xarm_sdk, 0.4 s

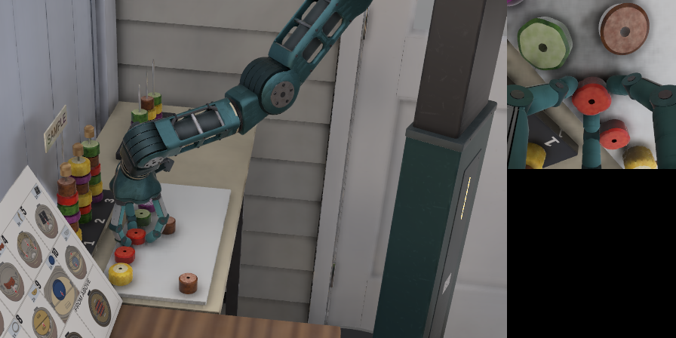R 356 388 26, 0 0 -100, -81 59 0, 34, tips 0 -24 153, 23 13 153, -22 13 153. Base. Camera -451 1400 894, 42 -77 -48, -86 -51 6
arm.set_servo_cartesian([356.0, 387.6, 25.6, -180.0, 0.2, -125.9])
arm.set_gripper_position(197)
arm.move_thumb(0.0, -24.4, 152.9)
arm.move_index(22.7, 13.1, 152.5)
arm.move_middle(-22.2, 12.8, 152.6)
base.move(0.0, 0.0, 0.0)

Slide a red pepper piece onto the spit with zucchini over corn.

arm.set_servo_cartesian([356.6, 386.8, 42.7, -180.0, 0.1, -125.8])
arm.set_gripper_position(107)
arm.move_thumb(0.0, -19.2, 150.7)
arm.move_index(15.8, 9.0, 149.5)
arm.move_middle(-15.2, 8.6, 149.6)
base.move(0.1, 0.0, 0.0)
